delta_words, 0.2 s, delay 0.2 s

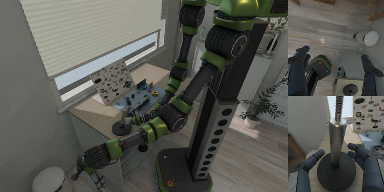R -140 894 909, -84 31 45, 48 4 87, 59, tips 0 -39 146, 12 37 147, -12 37 147. L -242 783 405, -9 100 -4, -84 -6 54, 126, tips 0 75 145, 12 -74 147, -12 -74 147. Base. Camera 1803, 1 60 80, 100 -1 0

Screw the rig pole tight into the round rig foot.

R right 5 up 12 tipnear 15 cw 7 tipright 8 open 1t500500500i500501500m500501500 L right 0 tipaway 0 B500500500
